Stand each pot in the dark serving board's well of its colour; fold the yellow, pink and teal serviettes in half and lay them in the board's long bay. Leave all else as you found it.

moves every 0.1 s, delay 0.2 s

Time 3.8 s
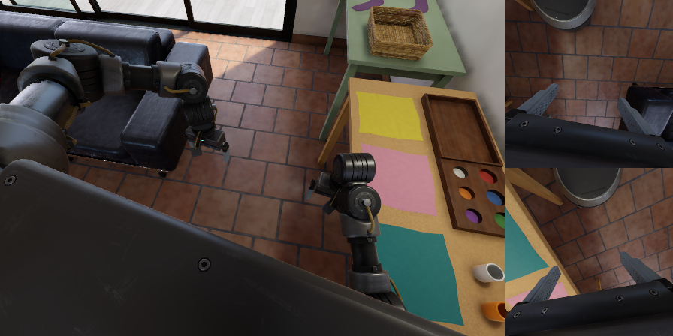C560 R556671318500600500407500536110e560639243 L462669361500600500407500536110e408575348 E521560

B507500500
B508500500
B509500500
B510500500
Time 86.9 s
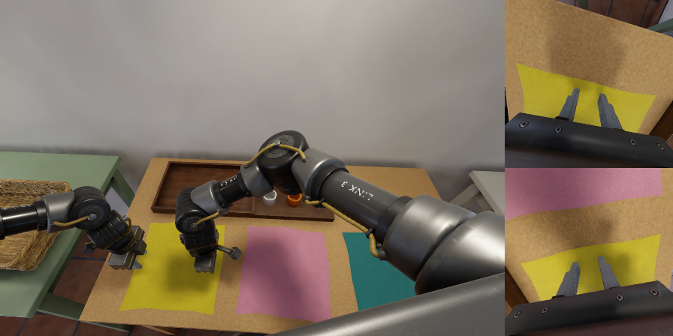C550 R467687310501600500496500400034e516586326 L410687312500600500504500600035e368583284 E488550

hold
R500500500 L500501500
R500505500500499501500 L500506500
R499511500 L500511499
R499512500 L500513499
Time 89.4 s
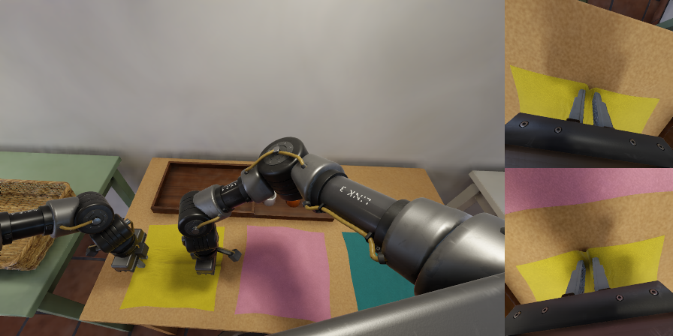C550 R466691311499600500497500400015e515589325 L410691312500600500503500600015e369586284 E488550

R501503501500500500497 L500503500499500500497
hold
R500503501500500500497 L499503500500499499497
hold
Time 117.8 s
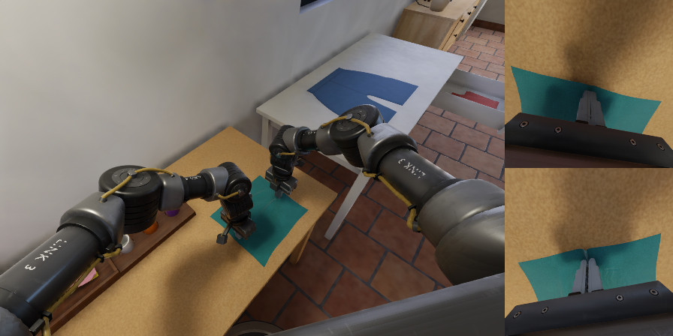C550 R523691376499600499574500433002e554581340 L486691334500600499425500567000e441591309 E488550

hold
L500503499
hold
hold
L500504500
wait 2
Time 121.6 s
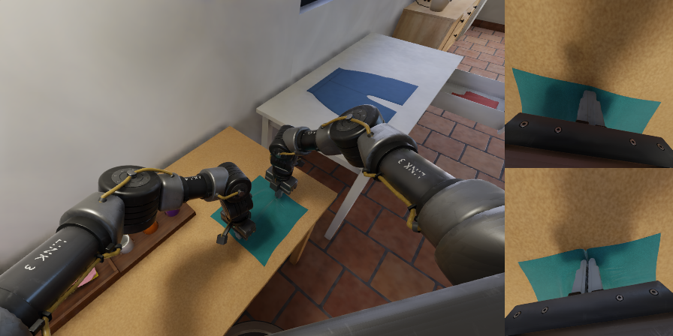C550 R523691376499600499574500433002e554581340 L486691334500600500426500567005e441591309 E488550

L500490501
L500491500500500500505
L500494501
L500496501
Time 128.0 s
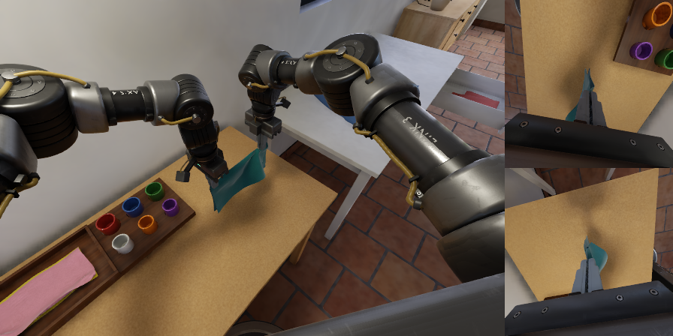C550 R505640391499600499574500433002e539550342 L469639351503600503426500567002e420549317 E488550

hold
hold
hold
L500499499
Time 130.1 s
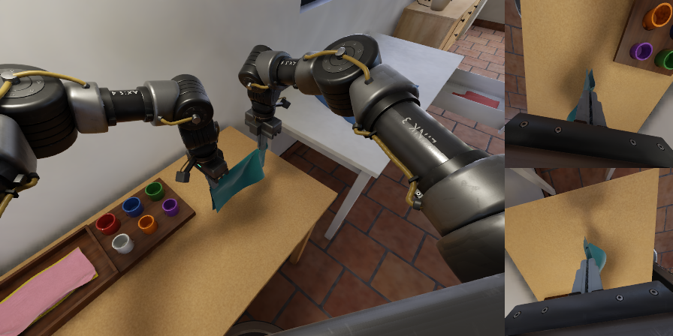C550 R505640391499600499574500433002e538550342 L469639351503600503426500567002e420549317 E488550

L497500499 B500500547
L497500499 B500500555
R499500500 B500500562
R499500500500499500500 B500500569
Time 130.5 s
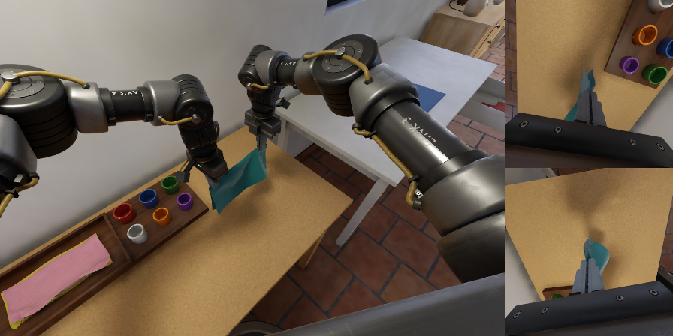C550 R505640391499600499574500433002e538550342 L469639351503600503426500567002e419549316 E488550

B500500575
L499499499500499500500 B500500579
B500500581
R499499499 B500500582
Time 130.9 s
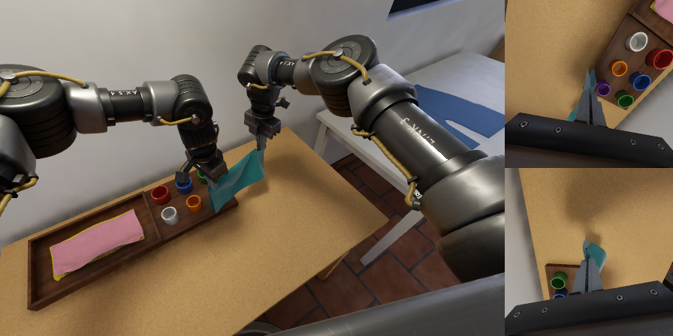C550 R505640391499600499575500434002e537550342 L469639351503600503426500567002e419549316 E488550

B500500580
B500500577
B500500574
L500500500 B500500567
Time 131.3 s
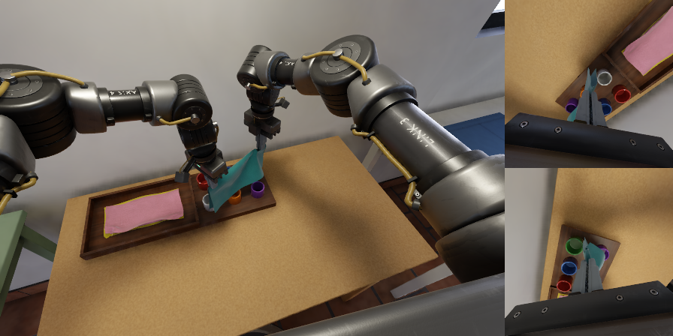C550 R505640391499600499575500434002e534550343 L469639350503600503425501566002e417549314 E488550

L500500500 B500500560
R501500500 B500500553
R502500500 B500500543
L502500500 B500500534
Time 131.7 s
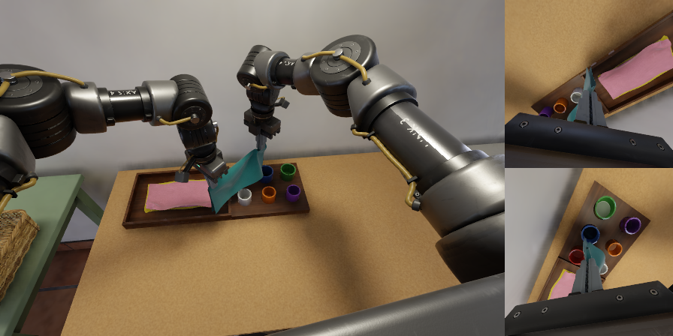C550 R505640391500600499575500434002e538550342 L469639351504600503425501566002e419549316 E488550

L502500500 B500500523
R502500500 L502500500 B500500511
R503500500500501501500 L502500500500501500500
hold
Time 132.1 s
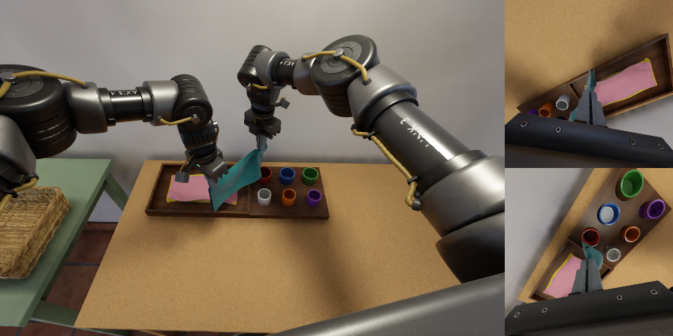C550 R505640391500600499575500434002e537550342 L469639351504600503425501566002e419549316 E488550

hold
hold
hold
hold
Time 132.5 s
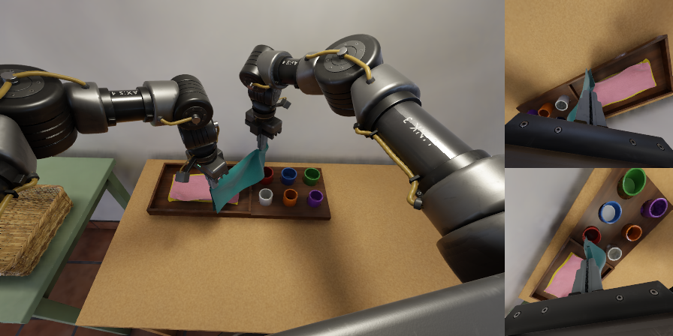C550 R505640391498600499574501433002e539550342 L469639351503600503426501567002e419549316 E488550

hold
hold
hold
hold
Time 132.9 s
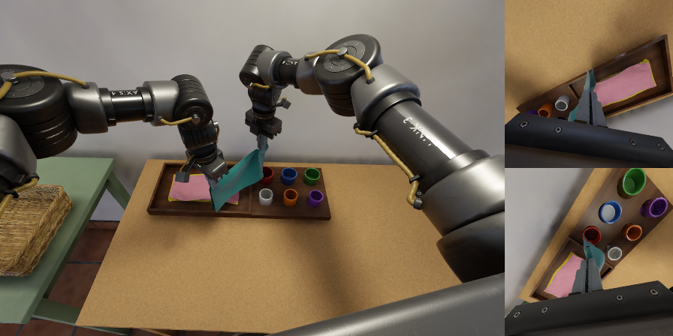C550 R506640391499600499574500433002e539550342 L469639351504600503426501567002e420549317 E488550

hold
hold
hold
hold
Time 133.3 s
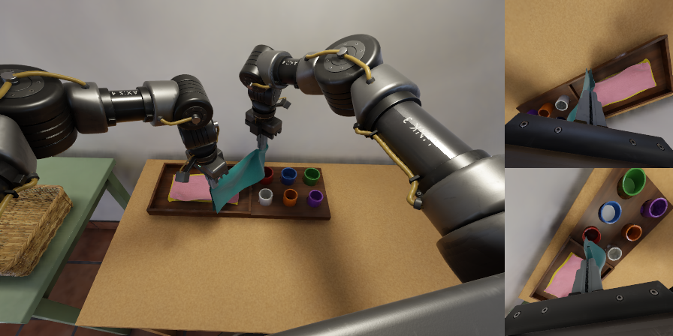C550 R506640391499600499574500433002e539550342 L469639351504600503426501567002e420549317 E488550

hold
hold
hold
hold
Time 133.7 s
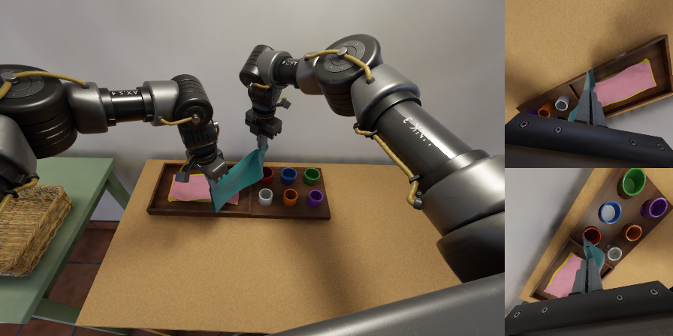C550 R505640391499600499574500433002e539550342 L469639351504600503426501567002e419549317 E488550

hold
L499500500
R497500499502502500500 L495500504502502500500
R494500499503506500500 L490500509503505500500
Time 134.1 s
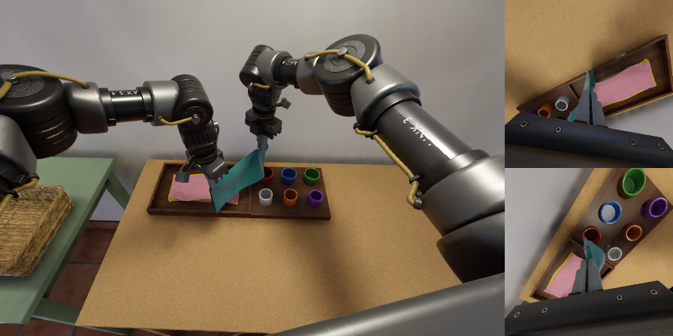C550 R506640391499600499574500433002e539550342 L469639351504600503426501567002e420549317 E488550

R489499499506510500500 L482500516506510501500
R484499499508514500500 L475500521508514502500
R481499498510516501500 L470499525510516502500
R480499498511517502500 L467499527511516503500
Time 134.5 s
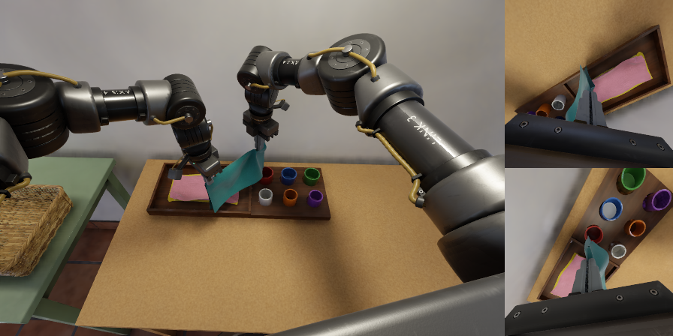C550 R502640391499600505567504426002e540550343 L464640355503600508433496574002e417548316 E488550

R480499498511517503500 L467500528511517504500
R480499498511517503500 L468500528511517504500
R480499498511517504500 L468499528511517505500e481494494
R480499498511518504500 L467499528511517505500e482494494
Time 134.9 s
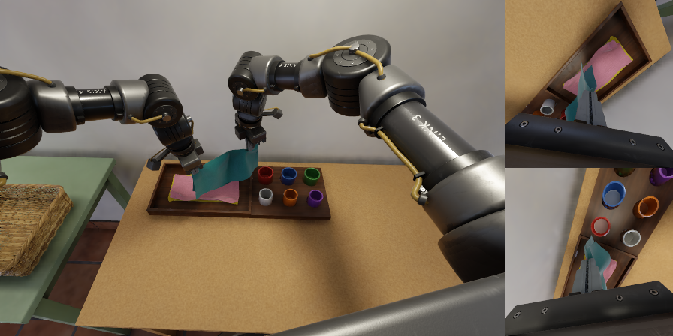C550 R496640390499598518551516415002e542550343 L453639365502598520449484585002e409547314 E488550

R480499497511517505500 L467499528511517506500
R480499497511517505500 L467499528511516507500
R480499498511516506500 L468499528511516507500
R481500499510516507500 L468500528511516508500
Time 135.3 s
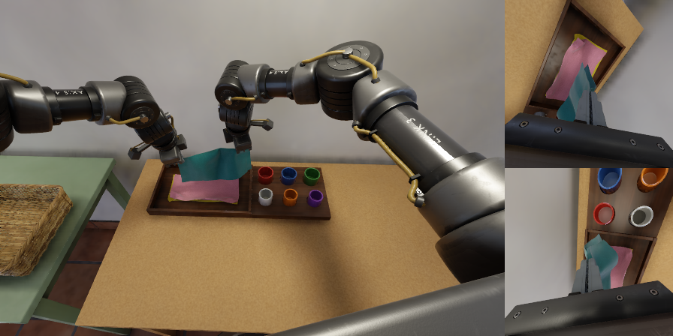C550 R487639389500594535525534409002e539552342 L438639377502594535475466591002e402545312 E488550

R483507504510514506500 L472507530509514507500e491514497
R486515510508512505500 L477515531508511506500e499523501
R492523516505507503500 L486524529505507504500
R497527519502503502500 L494528525
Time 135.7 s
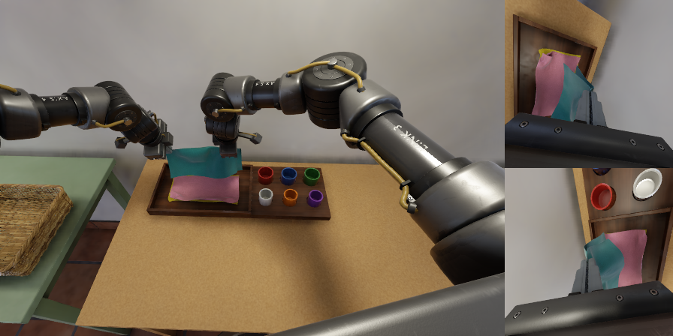C550 R480640390501589546505546411002e533556341 L427640388501589546495454589002e397548311 E488550

R500528516 L501528518
R502529509 L502529509e514532501
R500528497501500500500 L502529496
R499527487 L499528485
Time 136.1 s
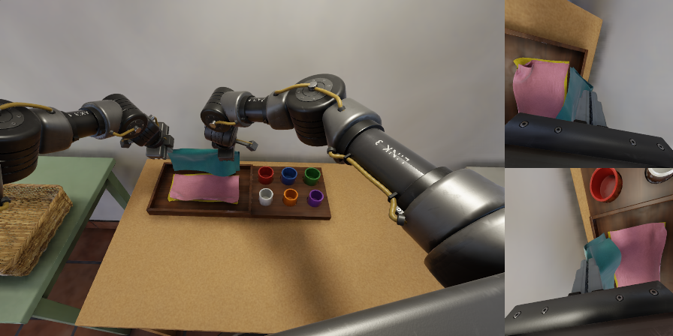C550 R478651396501587549497549413002e528564338 L424651398501587549503451587002e403558312 E488550

R498527478e501514497 L499527478
R499528473 L499527473
R500528470 L500527470
R500528468 L499527468
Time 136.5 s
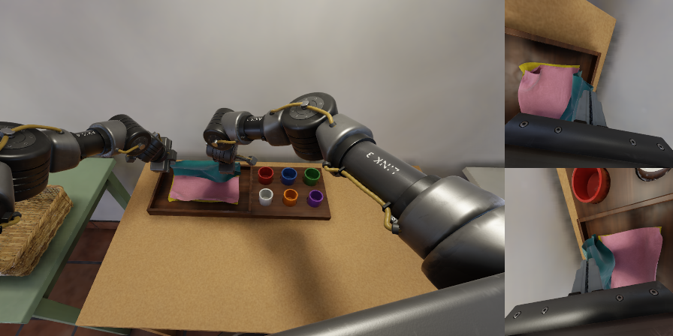C550 R478662392501586550497550414002e527572336 L423662394501587550502450587002e402568311 E488550

R500527468 L499528467
R499526468 L499527468
R499527468 L499528468
R499527469 L499527470e490513491
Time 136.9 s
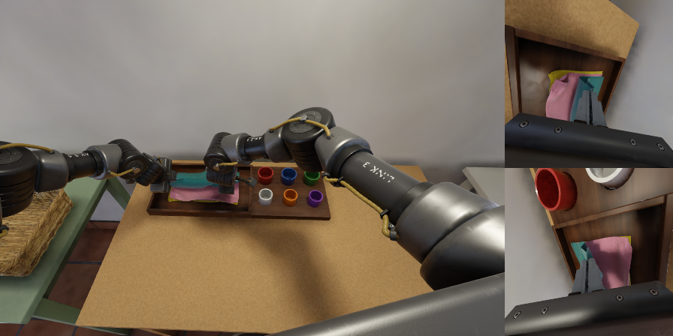C550 R477674379501586550497550414002e527579335 L423674380501587550502450587002e394573306 E488550

R499522475 L500522474e492511492
R499517480500500500513 L500517480500500500513e492513491
R500509489 L500509489
hold
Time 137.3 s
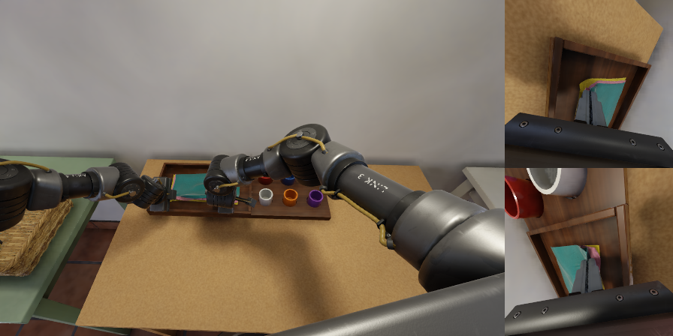C550 R477684367502586550497550414002e527586332 L423684369501587550502450587002e390579302 E488550

R500500500
R500499500499500500504 L500499500500501500504
R500493497 L500493497499500500500
R500485493498500500507e502488506 L499485493498500500507
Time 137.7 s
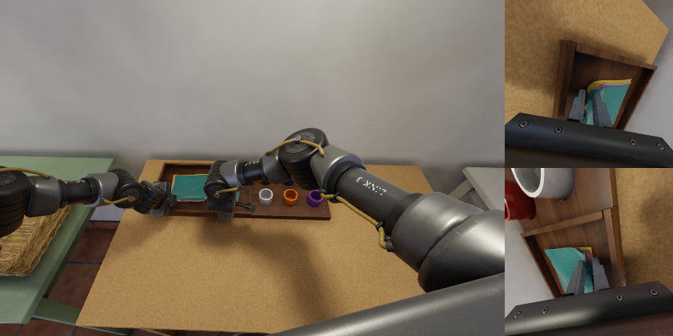C550 R477686365502586550497550414019e527588331 L423686367501587550502450587019e388581301 E488550

R500476488496500500500e504482509 L499476488496500500500
R502470484495500500509e507479511 L499471484495500500509
R510468479493500500500 L497468480493500500500
R521470475492500500508 L494469476492500500508
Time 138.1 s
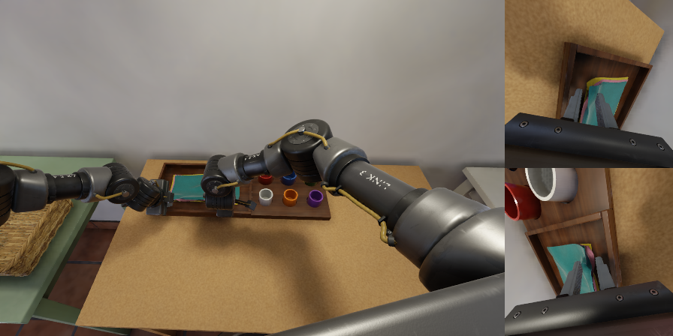C550 R477681363501588548497548412026e527584333 L423680364501588548503452588026e385577301 E488550

R533474472491500500500e531478516 L490474473491500500500
R541479470491500500508e532470516 L488479471491500501508
R546482469491500500500e532465515 L487481470491500501500
R546482468491501500506e532467512 L486482470491500500506
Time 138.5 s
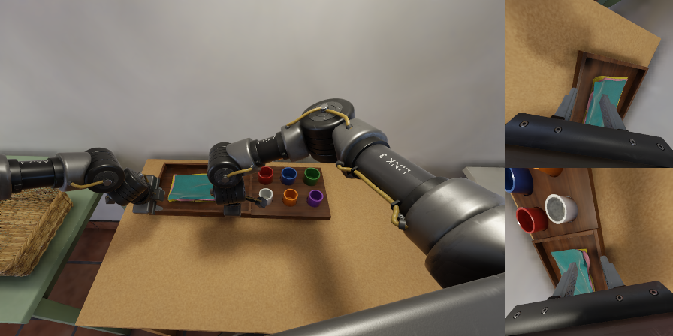C550 R486667352501593537498537407049e536576338 L419667354501593537503463593049e378566299 E488550

R545483469491501500500e535475509 L486484472491500500500
R541485472491500499503 L487484475492500500503
R532489479493500499500 L491488480493500500500
R521493486495500500500 L495492487495500500500
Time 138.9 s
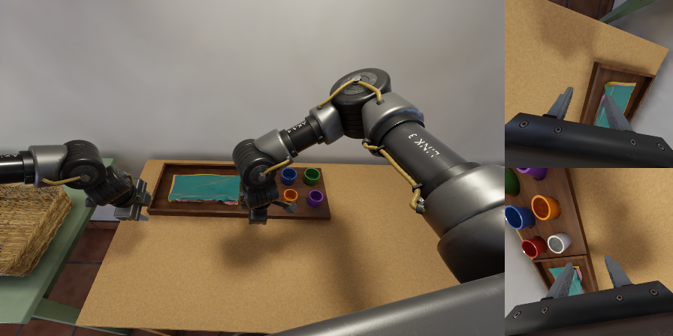C550 R504660340500596527497527404060e549564343 L414661342501596526503474596060e373559295 E488550

R510496493497500500500 L497496494
L498499498
R500500499
hold
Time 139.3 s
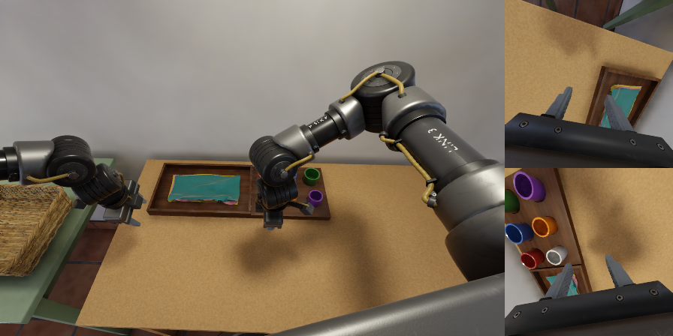C550 R511658335500598521497521402060e558561344 L412657338501598521503479598060e369555293 E488550

hold
hold
hold
hold
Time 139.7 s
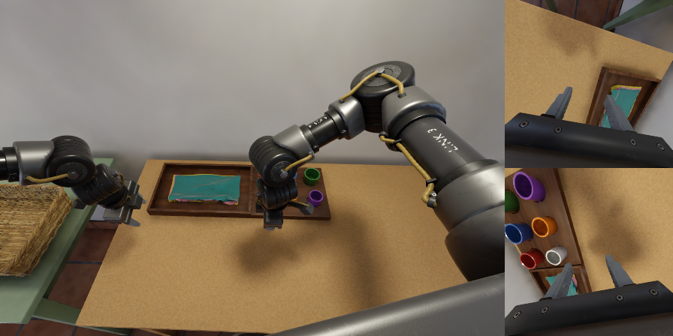C550 R511658335501598521497521402060e558561344 L412658338501598521503479598060e370555293 E488550

hold
hold
hold
hold
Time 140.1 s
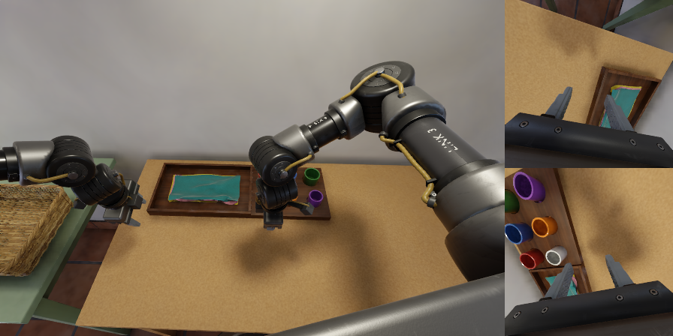C550 R511658335501598521497521402060e558561344 L412658338501598521503479598060e370555293 E488550

hold
hold
hold
hold
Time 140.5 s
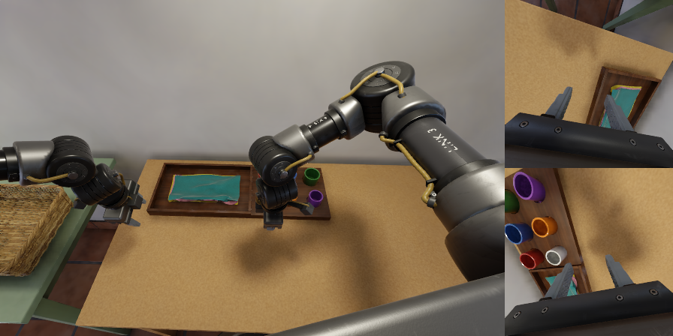C550 R511658335501598521497521402060e558561344 L412658338501598521503479598060e370555293 E488550

done
